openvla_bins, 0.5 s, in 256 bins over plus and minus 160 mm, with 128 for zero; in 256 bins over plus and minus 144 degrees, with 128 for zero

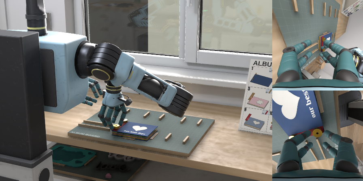R -91 127 1770, -4 93 36, -67 24 -71, 31, tips 18 -24 131, 19 24 131, -19 22 131, -19 -22 131. L -171 30 1887, 73 67 -9, 55 -66 -51, 31, tips 19 23 131, 19 -24 131, -19 -24 131, -19 24 131. Base. Camera 1513, -1 -95 -30

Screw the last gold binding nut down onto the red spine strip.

128 132 114 127 77 112 70 128 128 128 128 128 128 128 129 128 128 127 128 128 128 128 128 128 128 71 128 128 128 128 128 128 128 128 128 128 128 128 128 128 128
